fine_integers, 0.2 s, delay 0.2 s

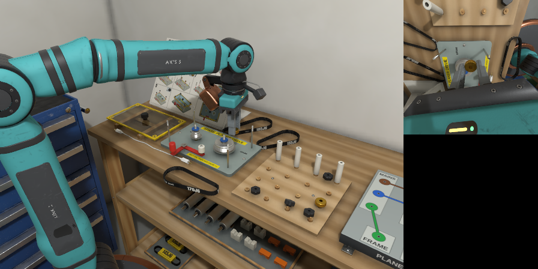R 481 -269 129, 0 -1 -100, -100 -1 0, 26. Camera -297 -589 612, 75 42 -51, 46 -89 -5
48114,-26918,12900,22215,-22103,135,2646

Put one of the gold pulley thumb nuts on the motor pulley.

51760,-16776,12820,27902,-14342,-2,79
